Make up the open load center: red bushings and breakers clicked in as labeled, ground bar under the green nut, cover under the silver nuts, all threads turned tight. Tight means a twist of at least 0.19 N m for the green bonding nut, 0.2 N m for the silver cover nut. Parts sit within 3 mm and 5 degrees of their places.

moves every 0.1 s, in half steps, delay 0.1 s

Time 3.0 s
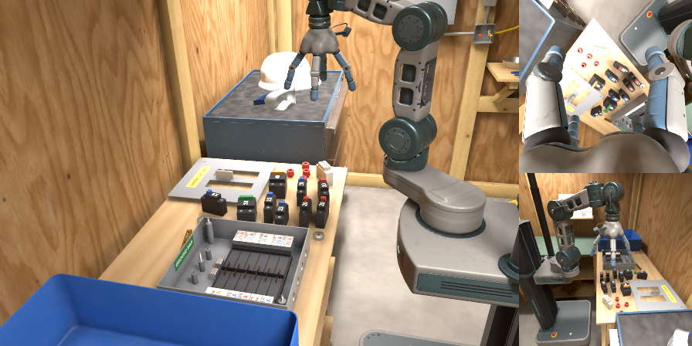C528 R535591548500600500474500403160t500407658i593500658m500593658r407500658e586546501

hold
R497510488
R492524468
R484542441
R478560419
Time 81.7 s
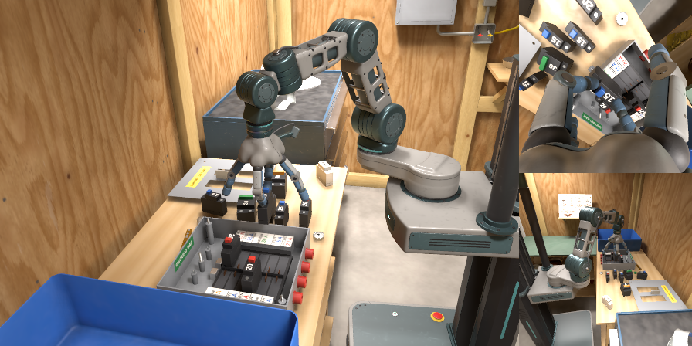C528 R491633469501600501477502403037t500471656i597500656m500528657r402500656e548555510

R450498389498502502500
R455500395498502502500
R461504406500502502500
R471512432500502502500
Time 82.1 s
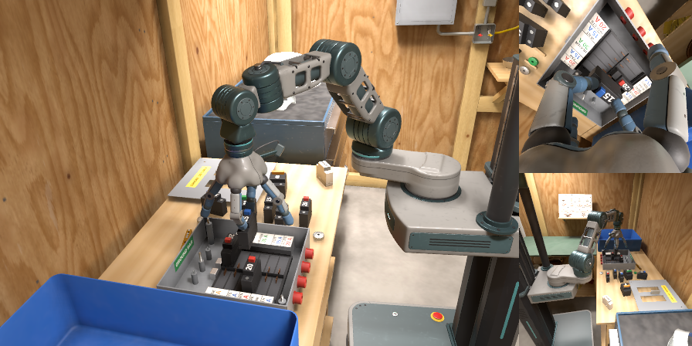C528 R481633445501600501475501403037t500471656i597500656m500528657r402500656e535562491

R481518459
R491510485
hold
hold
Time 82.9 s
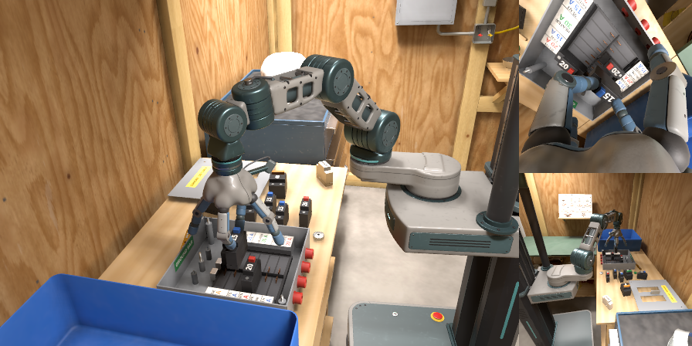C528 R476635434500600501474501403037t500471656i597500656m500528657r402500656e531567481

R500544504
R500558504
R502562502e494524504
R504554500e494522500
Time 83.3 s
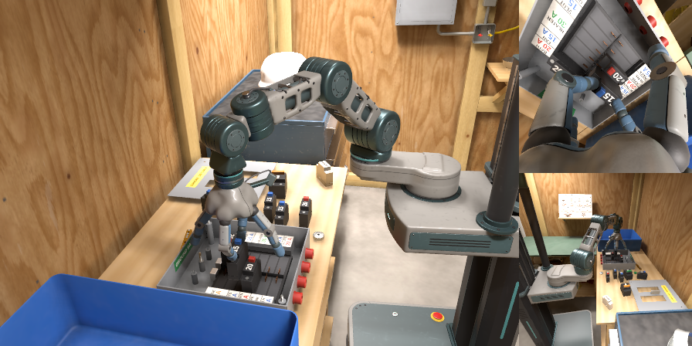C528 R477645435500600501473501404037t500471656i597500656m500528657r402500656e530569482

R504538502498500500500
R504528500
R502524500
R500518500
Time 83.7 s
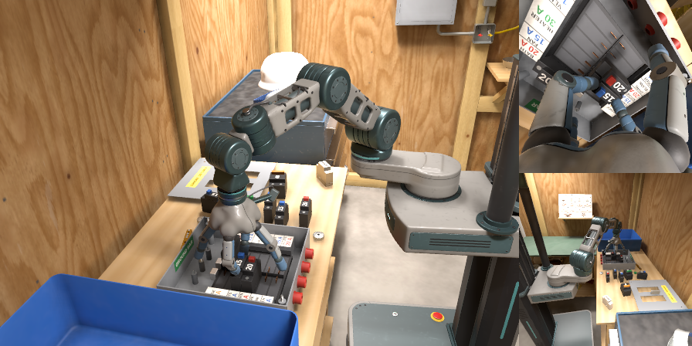C528 R477654435500600500473500404037t500471656i597500656m500528657r402500656e529572482

R500514500
R500518500
R500524500
R500528500
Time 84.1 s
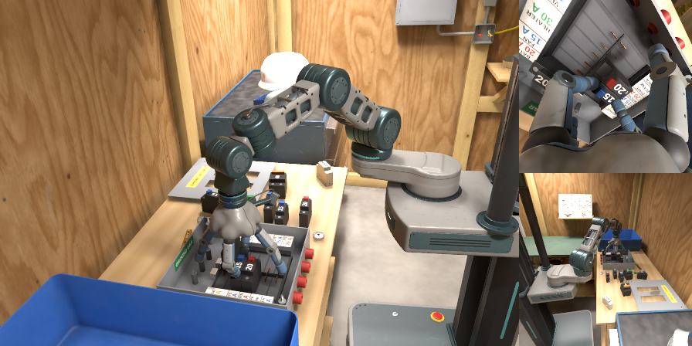C528 R477655435500600499473499404037t500471656i597500656m500527656r402500656e529572482

R502532500
hold
R502530500
R502512500
R502496500
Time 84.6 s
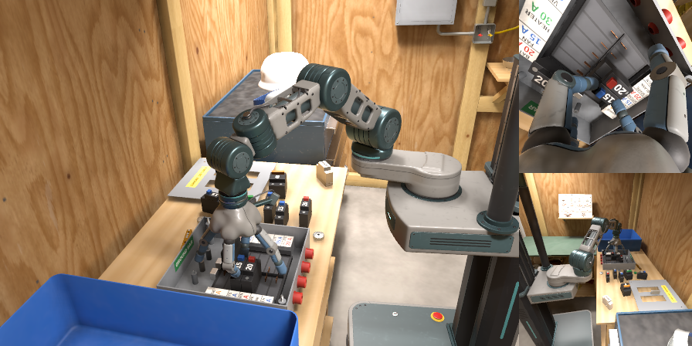C528 R477655435499600499473499404037t500471655i597500656m500528656r402500656e529573482

R502492500
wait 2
R500498500t500514495m500477490
Rt500505498m500492497
R502496500t500499500m500501500
R500492500t500497500m500503500
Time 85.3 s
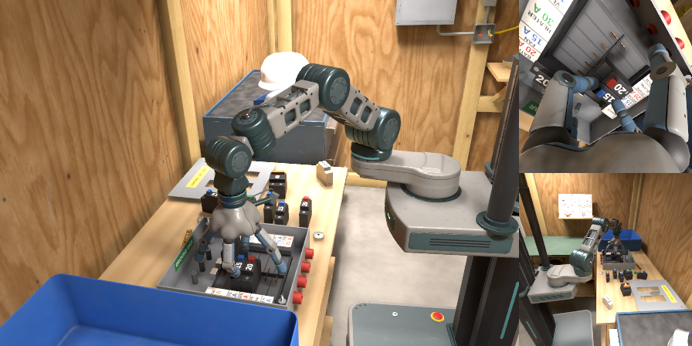C528 R477655435500600500473500404038t500471656i597500656m500529657r402500656e529572482

R499474508500506500500t500496500m500504500
R494456524500514500500
R482462561500536500500i508500496m500503500r493500496
R470478594500558500500t500498501i515500492m500503500r485500491
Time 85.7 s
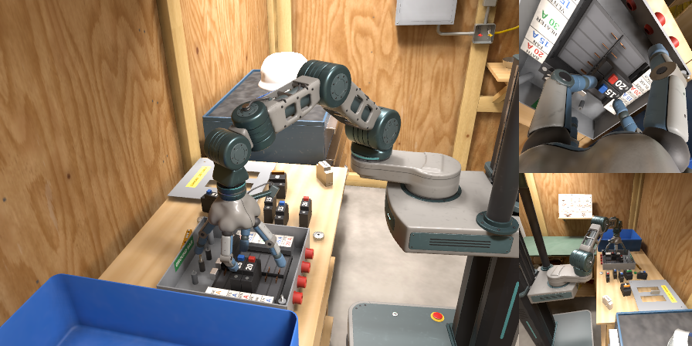C528 R477650437500600500469500405046t500467656i597500656m500532657r402500656e530570484

R466490617500572498500t500498501i515500491r482500489
R464496623500576498500t500498501i514500491m500502500r486500490
R463500625502576500500i514500490r488500491
R463500625502576500500t500499500i511500491r491500493e496500564
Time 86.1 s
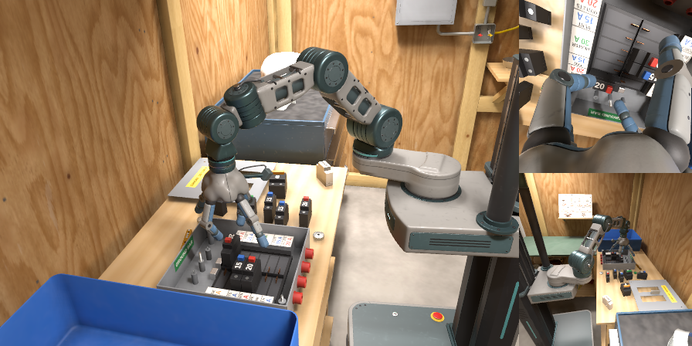C528 R470646460500600500427500432051t500465657i612500648m500535657r386500646e530566498

R465500625500576500500t500499500i508500493
R465500627500576500500t500499500m500501500r496500497
R465500625500576500500t500499500
R464502621500576500500
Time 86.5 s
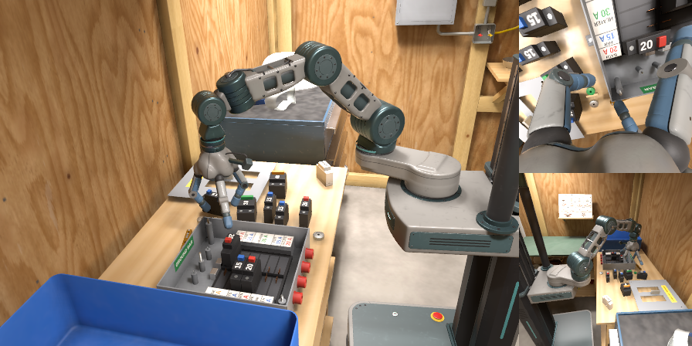C528 R462647488500600500401500483053t500464657i623500639m500536657r377500639e528566511

R466504619500572500500i501500499
R467506607502564500500
R477514576502546500500
R487522543500528500500
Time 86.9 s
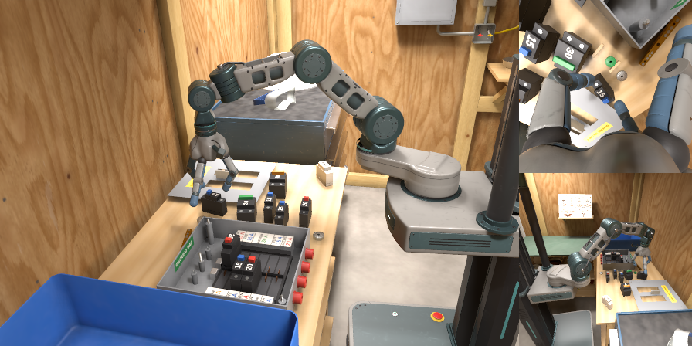C528 R455647513501600500407501536054t500463657i624500638m500537657r376500638e525567522

R495516518500512502500
hold
R500500498
hold
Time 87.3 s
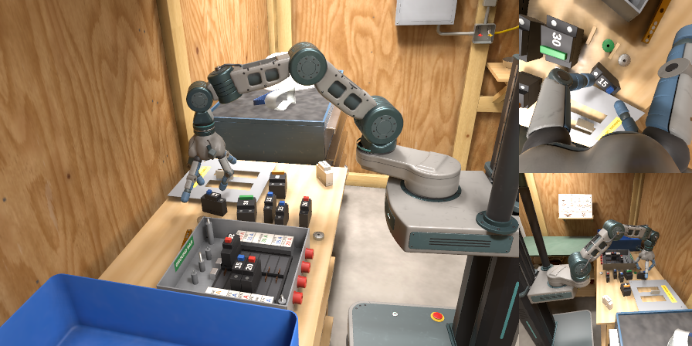C528 R453650519500600499412500548054t500463657i624500638m500537657r376500638e524569525

R500504500
R500518498
R500532498502500500500
R498538500
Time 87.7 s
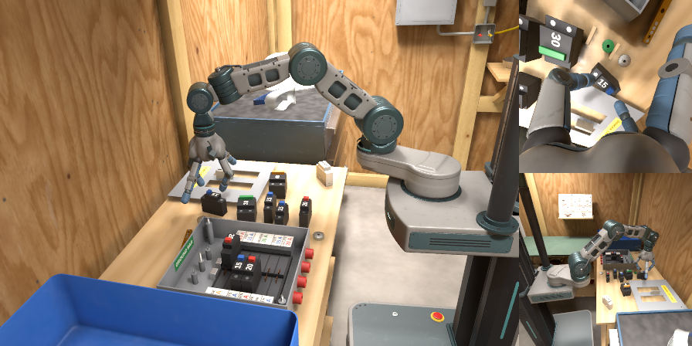C528 R453652519500600500412500548054t500463657i624500638m500537657r376500638e523569524

R500532500t500505500m500495500
R500520500t500511500m500489500
Rt500511500
Rt500502500m500499500
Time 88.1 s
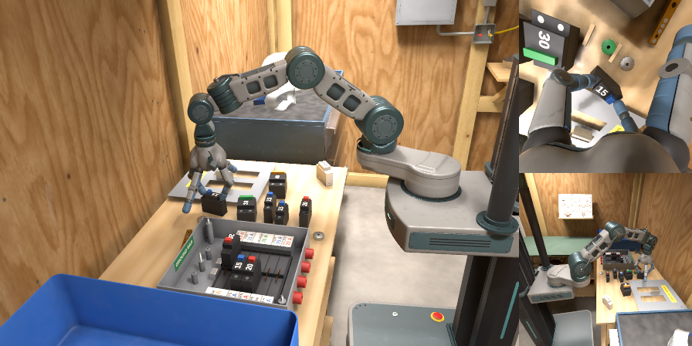C528 R453659519500600500412500548046t500468657i624500638m500533657r376500638e522571524

Rt500504497i499500501m500492496r501500501
Rt500511494i496500504m500480491r504500503
Rt500518491i493500506m500471485r507500506
R502496500500498500500i493500506
